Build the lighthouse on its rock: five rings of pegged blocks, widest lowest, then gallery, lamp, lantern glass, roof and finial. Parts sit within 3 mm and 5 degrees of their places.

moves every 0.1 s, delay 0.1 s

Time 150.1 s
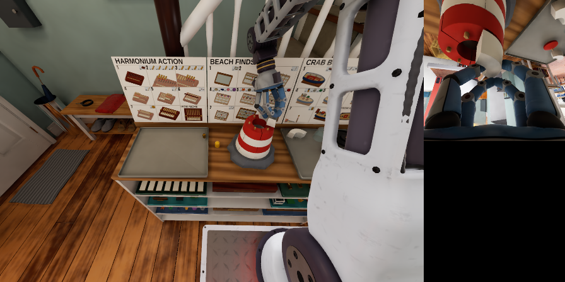C549 R556587356527581448591496540021t518481645i518518646m482504645r482495645e544488307

R500503500
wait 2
R500501500t500515494i500477490m500479488r500521488
Rt501500500i500499500m500499500r500501500
Rt500499500i500501500m500501500r500499500
hold
R500500500t500500499m500500499r500500499
R500500500t500499500i500500499
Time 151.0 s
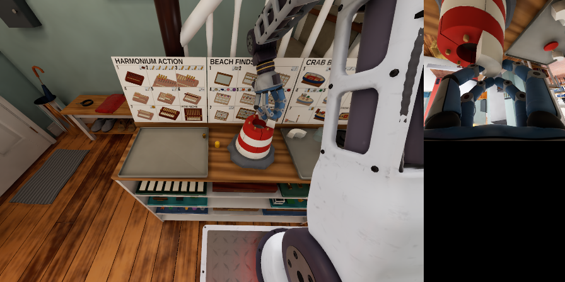C549 R556588356527581448591496540026t518479646i518521646m482507646r482493646e544489308

Rt500496500i500504500m500504500r500496500
Rt500490501i500508500m500511501r500488501
Rt500491501m500515501r500485501
Rt500496501i500504500m500515501r500486501
R500499500i500499500
R500492500t500502500r500495500
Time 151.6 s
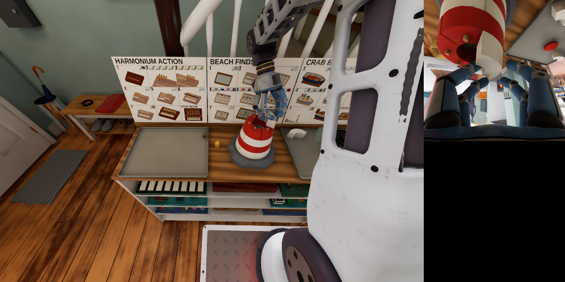C549 R556588356527581448591496540043t518469646i518528646m482520646r482479646e544489308

R501485500t500502500
R507479499500498500500t500503500m500501500
R516479498499495500500t500503500
R532485496499491500500
R546494494499486500500
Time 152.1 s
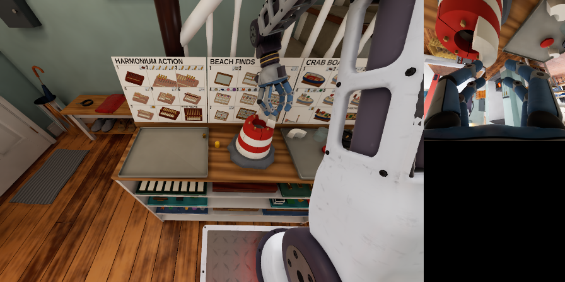C549 R560581356528581448590496543037t518473647i518526646m482525647r482474646e545486304

R558499492500483500500
R564501492500481500500
R567505492500480500500
R568511491499480500500
R568522491499480500500
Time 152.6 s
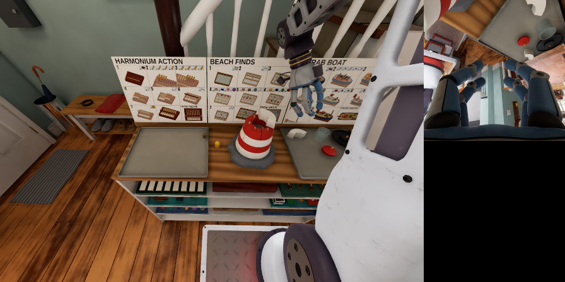C549 R589580352541581458574497567036t518474646i518526646m482526647r482474646e553482297

R568531492500480500500
R567537491500480500500
R567539491500479500500
R568540491500479500500
R568539491500479500500
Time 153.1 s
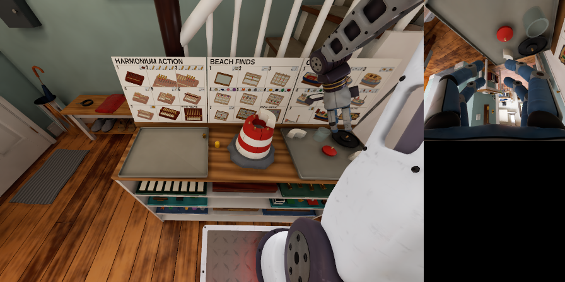C549 R624595348553580473547499588036t518474646i518526646m482526647r482474646e566484297

R568540491500480500500
R567540491500480500500
R562539492500481500500
R555535493500483500500
R539526495501488500500
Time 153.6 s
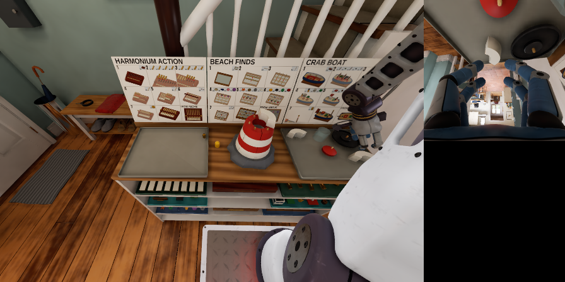C549 R658615344559580491515500599036t518474646i518526646m482526647r482474646e585492300

R524516497501493499500
R511508499501496499500
R506505500
hold
hold
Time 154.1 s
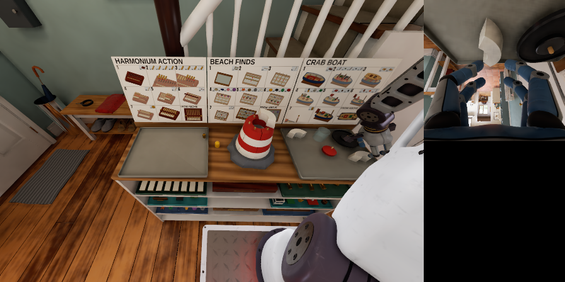C549 R670623343560580499502500600036t518474646i518526646m482526647r482474646e595497301

hold
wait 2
R500503500
R500507500499500501500
R500512500
R501515500t500501500i500499500m500498500r500501500
